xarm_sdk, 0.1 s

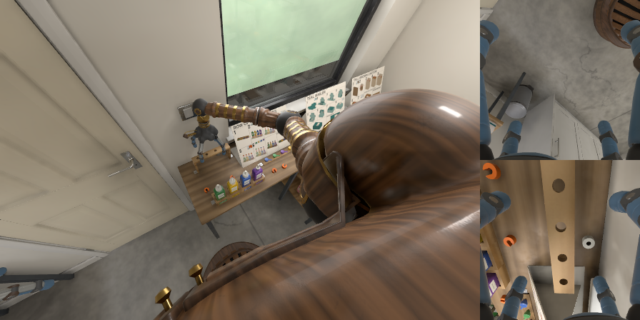R 706 -236 971, -8 6 -99, 60 -79 -10, 169, tips 0 -95 179, 94 0 179, 0 94 179, -94 0 179. L 366 516 1193, 0 0 -100, 0 -100 0, 195, tips 0 110 179, 110 0 179, 0 -110 179, -110 0 179. Base. Head -35 55. Camera 95 -39 1739, 47 -33 -82, -57 -82 0
right.set_servo_cartesian([705.5, -236.0, 971.3, -174.3, 1.3, 37.2])
right.set_gripper_position(737)
right.move_thumb(0.0, -94.6, 179.2)
right.move_index(94.2, -0.2, 178.8)
right.move_middle(0.4, 94.3, 178.8)
right.move_ring(-94.4, -0.1, 179.2)
left.set_servo_cartesian([365.6, 515.6, 1193.5, 179.9, 0.1, 0.0])
left.set_gripper_position(850)
left.move_thumb(0.0, 109.8, 178.8)
left.move_index(109.8, 0.0, 178.8)
left.move_middle(0.0, -109.8, 178.8)
left.move_ring(-109.8, 0.0, 178.8)
base.move(0.0, 0.0, 0.0)
head.move(-34.8, 55.2)

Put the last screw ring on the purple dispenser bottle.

right.set_servo_cartesian([704.7, -236.1, 942.6, -174.3, 1.3, 37.1])
right.set_gripper_position(739)
right.move_thumb(0.0, -94.8, 179.1)
right.move_index(94.5, -0.1, 178.8)
right.move_middle(0.4, 93.9, 178.7)
right.move_ring(-94.8, -0.1, 179.2)
left.set_servo_cartesian([365.7, 515.5, 1193.5, 179.9, 0.0, 0.0])
base.move(0.1, -0.1, 0.0)
